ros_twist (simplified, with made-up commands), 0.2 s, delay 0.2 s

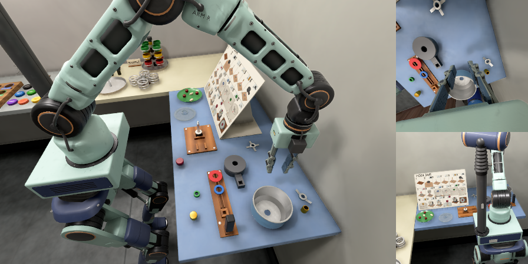R 596 -102 922, -1 0 -100, 98 -18 -1, 38. Base. Camera 320 -415 1435, 6 71 -70, 99 -14 -5

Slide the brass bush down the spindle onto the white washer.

twist: {linear: {x: 0.126, y: -0.172, z: -0.067}, angular: {x: 0.03, y: -0.01, z: -0.12}}
gripper: {position: 0.038}
cmd_vel: {linear: {x: 0.000, y: 0.000}, angular: {z: 0.00}}
